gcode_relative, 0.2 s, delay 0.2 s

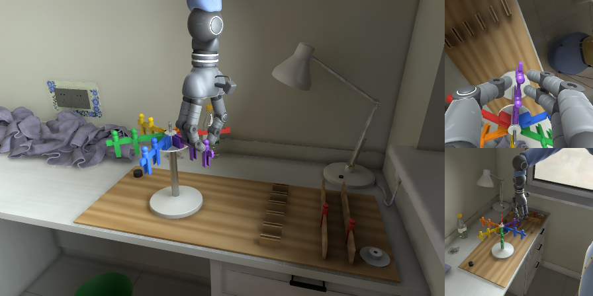R 618 -387 259, -4 4 -100, -87 49 5, 22, tips 0 -23 177, 15 23 178, -15 20 177. Base. Camera -56 -615 558, 88 24 -41, 25 -97 -1

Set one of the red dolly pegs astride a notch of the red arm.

G91 G1 X0.4 Y0.6 Z16.2 A0.0 B0.0 C0.0 S23.4
